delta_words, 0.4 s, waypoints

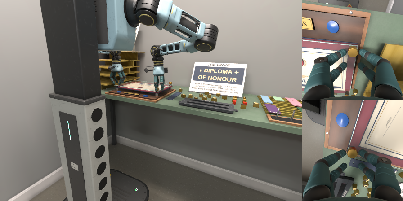R 57 204 957, 8 100 -1, 16 0 99, 28, tips 19 -22 131, 19 22 131, -19 22 131, -19 -22 131. L -237 203 1128, 3 100 8, -93 0 37, 27, tips 19 22 131, 19 -21 131, -19 -21 131, -19 21 131. Base. Camera 1074, 0 29 96, 100 -2 0

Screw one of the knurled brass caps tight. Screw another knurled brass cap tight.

R cw 1 close 10t500505499i500494499m500495499r500505500 L right 0 cw 1 close 11t500492500i500506500m500508500r500492500 B500500500
